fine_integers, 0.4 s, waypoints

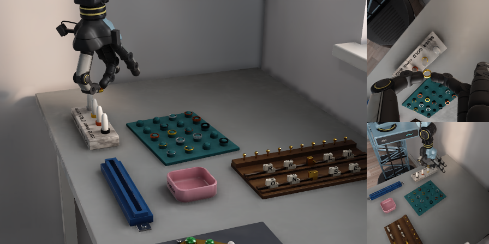R 471 183 880, 3 3 -100, 63 78 4, 14, tips 0 -21 158, 30 117 163, 0 16 160, -30 118 162. Base. Camera 376 -1213 1390, 19 90 -40, 98 -21 0
47129,18277,88016,10434,29379,568,1360,0,-2116,15777,3034,11739,16337,0,1574,16043,-3034,11796,16214,0,0,0

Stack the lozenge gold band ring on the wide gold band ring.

45913,18508,87084,10452,29456,520,1046,0,-1962,15701,3034,12041,16097,0,1373,15980,-3034,11836,16160,-3,0,2
